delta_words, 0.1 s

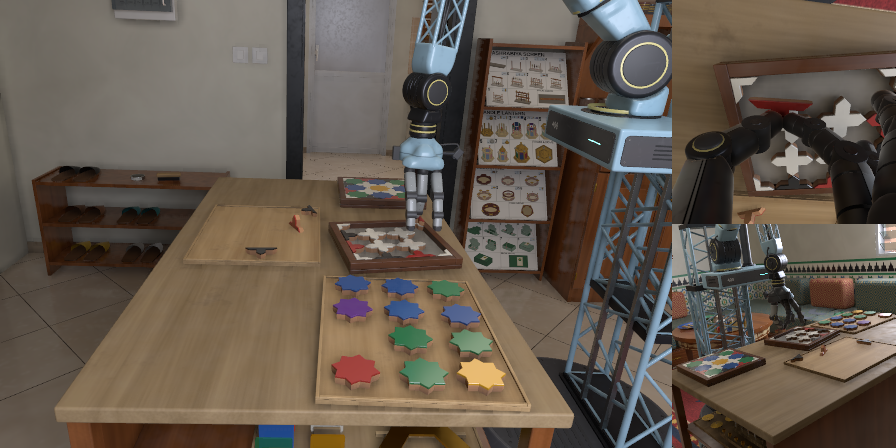R 204 385 1170, 0 100 0, 8 0 -100, 0, tips 0 -13 175, 30 95 176, 0 8 177, -30 95 176. Base. Camera 466, 1 34 94, 100 -4 0

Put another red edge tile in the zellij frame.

R right 22 down 12 near 8 ccw 6 tipright 1t500523488i500500500m500466479r500500500
